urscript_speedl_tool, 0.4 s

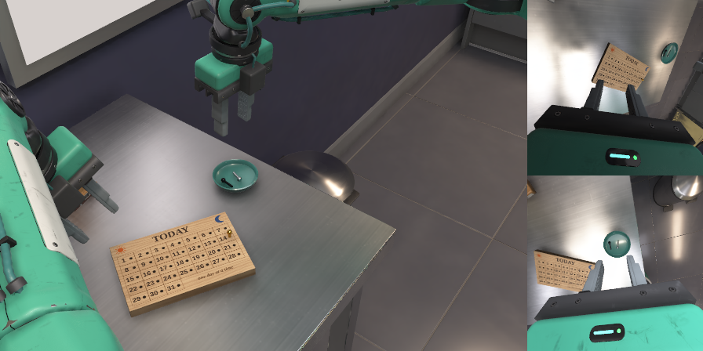R -48 537 711, -7 100 6, 67 0 74, 40. L -210 524 494, 29 92 28, 67 -40 62, 40. Camera 669, 0 68 74, 100 0 0

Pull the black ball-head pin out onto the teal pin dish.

speedl(in_tool([-0.009, 0.013, -0.030, 0.00, 0.00, 0.00]), a=5) # right
rq_move(162) # right
speedl(in_tool([0.000, 0.000, 0.000, 0.00, 0.00, 0.00]), a=5) # left
rq_move(162) # left
